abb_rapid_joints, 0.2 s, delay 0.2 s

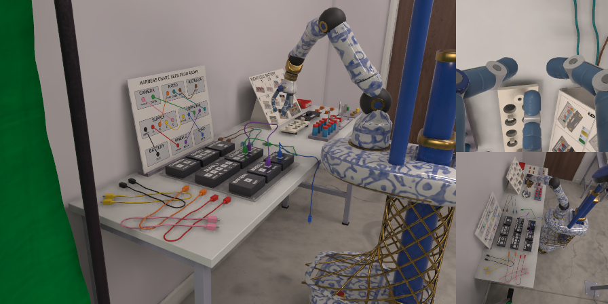R joints -20 29 -54 110 43 51 -28, 500 -143 950, 21 7 -98, 87 -48 15, 31, tips 0 -24 146, 20 12 146, -20 12 146. Torso joints 509. Base. Camera -192 1474 1375, 49 -80 -34, -85 -52 0
MoveAbsJ [-20.0,29.1,-53.7,109.8,43.4,51.3,-27.7], vmax, fine, tool0;
g_MoveTo 31.3;
Set_thumb [0.0,-23.7,146.3];
Set_index [20.4,12.1,146.2];
Set_middle [-20.3,11.9,146.1];
Set_torso [508.7];
Set_base [0.0,0.0,0.0];

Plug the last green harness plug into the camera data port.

MoveAbsJ [-25.3,26.0,-57.2,116.5,50.2,47.2,-9.6], vmax, fine, tool0;
Set_thumb [0.0,-24.0,146.4];
Set_index [21.0,11.8,146.0];
Set_middle [-20.4,12.0,146.1];
Set_base [0.1,-0.1,0.0];
